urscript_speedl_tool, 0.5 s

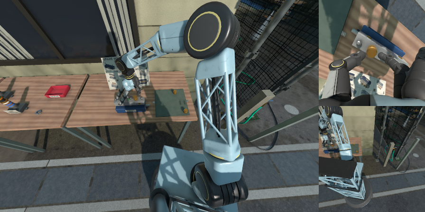R -194 630 547, 0 100 -1, -84 -1 -55, 35, tips 0 -30 176, 30 125 157, 0 28 178, -30 125 157. Base. Camera 1626, 0 82 57, 100 0 0

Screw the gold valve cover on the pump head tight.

speedl(in_tool([0.001, 0.000, 0.007, 0.01, 0.01, -1.77]), a=5)
rq_move(197)
set_thumb([0.000, 0.000, 0.000])
set_index([0.000, 0.000, 0.000])
set_middle([0.000, 0.000, 0.000])
set_ring([0.000, 0.000, 0.000])
set_base([0.000, 0.000, 0.000])
